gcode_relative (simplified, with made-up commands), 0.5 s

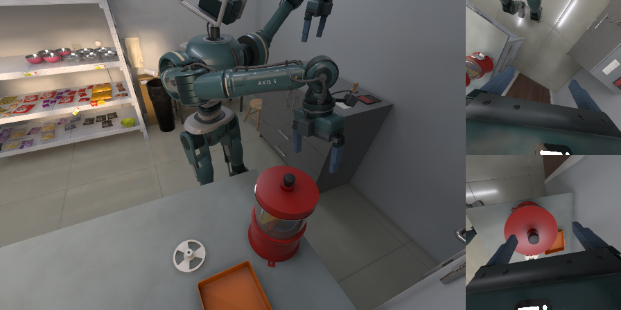R 630 -206 408, 23 -2 -97, 93 -28 22, 110. L 317 270 568, 0 0 -100, 0 100 0, 110. Base. Camera 763 -653 775, -52 54 -66, 72 70 1

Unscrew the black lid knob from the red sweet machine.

T1 G91 G1 X-28.4 Y-22.6 Z-9.9 A1.2 B10.8 C-12.7 S110.0
